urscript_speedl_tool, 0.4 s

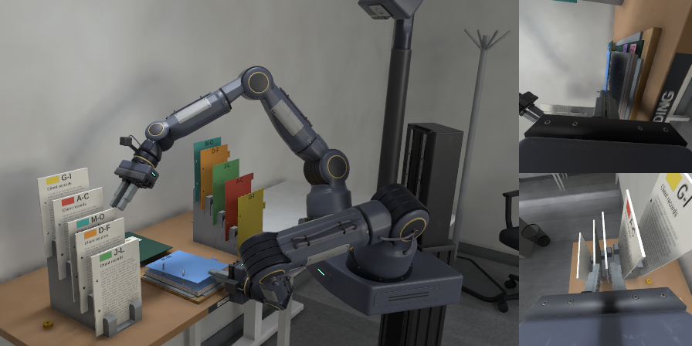R -354 456 1277, -39 71 -58, -83 1 56, 18. L -108 691 1361, -83 5 56, 4 100 -3, 0. Base. Camera 746, 1 27 96, 100 -4 0

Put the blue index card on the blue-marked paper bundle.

speedl(in_tool([0.000, -0.001, 0.042, -0.01, 0.01, 0.01]), a=5) # right
rq_move(213) # right
speedl(in_tool([-0.002, 0.022, 0.001, 0.00, 0.00, 0.00]), a=5) # left
rq_move(254) # left
set_base([0.000, 0.000, 0.000])
